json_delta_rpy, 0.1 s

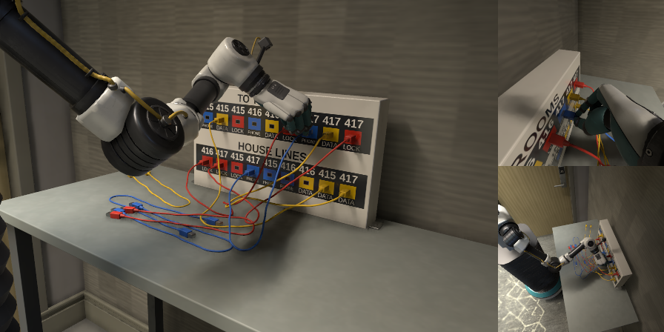R 473 -611 1063, 50 -27 -82, -45 -89 2, 0, tips 15 38 124, 17 55 126, 6 44 70, -10 40 62, -21 40 56. Base. Camera -435 -649 1219, 95 16 -26, 18 -98 3

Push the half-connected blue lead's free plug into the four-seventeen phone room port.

{"arm": {"position": {"x": 2.6, "y": 0.1, "z": 0.2}, "middle": {"middle_x": 0.0, "middle_y": 0.1, "middle_z": -1.7}}, "base": {"forward": -0.1, "left": 0.0, "turn_left": 0.0}}
